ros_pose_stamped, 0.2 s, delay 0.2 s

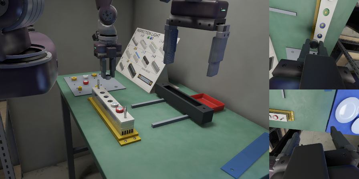R 381 -326 293, 0 0 -100, 31 -95 0, 94. L 353 85 139, 0 1 -100, -100 -1 0, 26. Base. Camera 81 -643 405, 44 81 -39, 89 -46 5
right_pose: {position: {x: 0.3807, y: -0.3259, z: 0.2927}, orientation: {x: -0.988, y: -0.157, z: 0.000, w: 0.002}}
right_gripper: {position: 0.0935}
left_pose: {position: {x: 0.3530, y: 0.0846, z: 0.1386}, orientation: {x: -0.711, y: 0.703, z: 0.003, w: 0.005}}
left_gripper: {position: 0.0260}
base: {forward: 0.0000, left: 0.0000, turn_left: 0.000}

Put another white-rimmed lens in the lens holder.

right_pose: {position: {x: 0.3807, y: -0.3266, z: 0.2924}, orientation: {x: -0.988, y: -0.157, z: 0.000, w: 0.002}}
right_gripper: {position: 0.0940}
left_pose: {position: {x: 0.3330, y: 0.0048, z: 0.1171}, orientation: {x: -0.711, y: 0.703, z: 0.001, w: 0.000}}
left_gripper: {position: 0.0000}
